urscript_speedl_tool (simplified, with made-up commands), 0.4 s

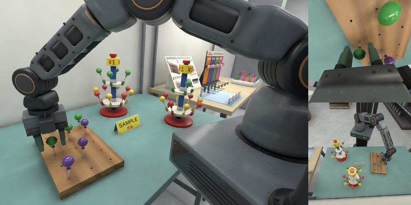R -282 291 406, 3 100 5, 82 -5 57, 44. Base. Camera 365, 2 34 94, 100 -7 0

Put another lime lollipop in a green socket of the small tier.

speedl(in_tool([0.000, 0.000, 0.000, 0.00, 0.00, 0.00]), a=5)
rq_move(196)
set_base([0.000, 0.000, 0.000])
